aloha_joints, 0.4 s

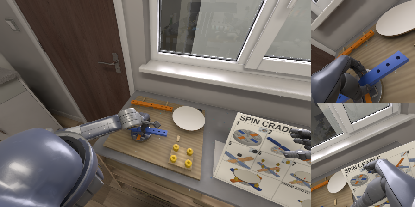R joints 82 70 -58 124 83 -72 79, 440 -203 338, 21 77 -60, 92 -36 -14, 96, tips 15 -12 123, 21 106 124, 4 106 125, -13 107 122, -28 104 102. L joints 82 62 -103 119 29 -72 59, 432 289 81, 0 0 -100, -97 -26 0, 24, tips 15 -27 124, 23 -66 125, 6 -66 125, -10 -43 56, -22 -41 51. Torso joints 638. Base. Head 29 43. Camera 105 41 645, 64 36 -68, 49 -87 0
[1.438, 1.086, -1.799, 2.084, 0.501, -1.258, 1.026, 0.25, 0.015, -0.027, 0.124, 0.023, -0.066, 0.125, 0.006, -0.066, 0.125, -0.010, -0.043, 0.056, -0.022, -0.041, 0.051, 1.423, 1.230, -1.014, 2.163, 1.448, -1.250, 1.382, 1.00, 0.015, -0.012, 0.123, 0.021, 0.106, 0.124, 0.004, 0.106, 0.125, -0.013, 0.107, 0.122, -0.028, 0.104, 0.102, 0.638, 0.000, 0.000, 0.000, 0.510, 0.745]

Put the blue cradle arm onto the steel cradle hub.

[1.443, 1.080, -1.810, 2.080, 0.490, -1.251, 1.026, 0.10, 0.018, -0.057, 0.112, 0.021, -0.050, 0.120, 0.005, -0.050, 0.119, -0.010, -0.044, 0.055, -0.021, -0.041, 0.051, 1.423, 1.229, -1.014, 2.164, 1.448, -1.250, 1.382, 1.00, 0.015, -0.012, 0.123, 0.021, 0.106, 0.124, 0.004, 0.106, 0.125, -0.013, 0.107, 0.122, -0.028, 0.104, 0.102, 0.638, 0.000, 0.000, 0.000, 0.510, 0.745]
